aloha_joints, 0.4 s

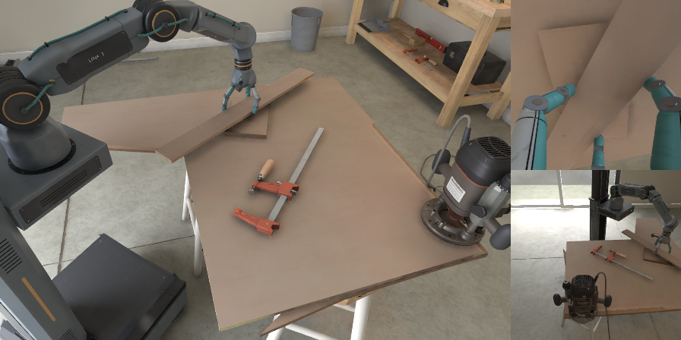R joints 21 69 50 -25 71 -118, 682 -263 831, -2 -8 -100, 18 98 -8, 118, tips 0 -43 150, 66 45 146, -65 44 146. Torso joints 530. Camera -314 -840 1553, 65 34 -67, 49 -87 3
[0.370, 1.199, 0.878, -0.436, 1.239, -2.053, 0.83, 0.000, -0.043, 0.150, 0.066, 0.045, 0.146, -0.065, 0.044, 0.146, 0.530]

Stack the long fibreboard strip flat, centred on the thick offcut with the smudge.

[0.370, 1.194, 0.884, -0.431, 1.231, -2.051, 0.73, 0.000, -0.011, 0.140, 0.057, 0.025, 0.150, -0.056, 0.024, 0.150, 0.530]
